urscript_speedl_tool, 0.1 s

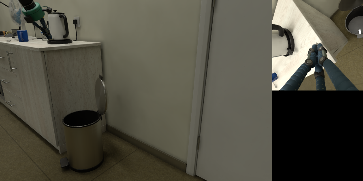R -544 59 1247, 16 82 55, 75 26 -61, 4. Camera 924, 0 32 95, 100 1 0

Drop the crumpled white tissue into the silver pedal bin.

speedl(in_tool([-0.061, 0.215, 0.064, -0.08, -0.02, -0.31]), a=5)
rq_move(255)
